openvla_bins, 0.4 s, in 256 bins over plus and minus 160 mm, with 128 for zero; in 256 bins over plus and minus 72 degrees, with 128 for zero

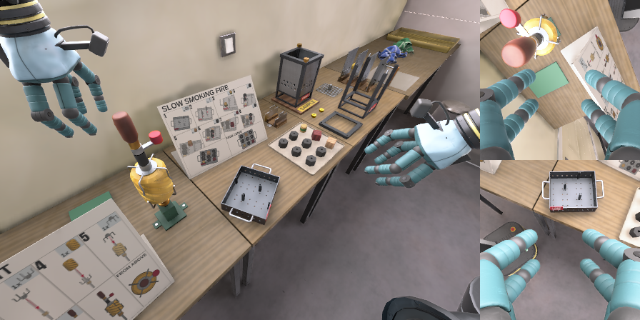R 290 9 428, -54 38 75, 39 -68 63, 45, tips 19 -31 131, 19 31 131, -19 31 131, -19 -31 131. L -275 -76 358, 0 68 74, 17 72 -67, 50, tips 18 33 131, 19 -33 131, -19 -33 131, -19 33 131. Base. Head -13 47. Camera 688, 0 -68 -73

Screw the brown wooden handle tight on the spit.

128 128 128 128 128 128 103 128 128 128 128 128 128 128 128 128 128 128 128 119 149 108 128 128 128 113 128 128 128 128 128 128 128 128 128 128 128 128 128 128 128 128 128
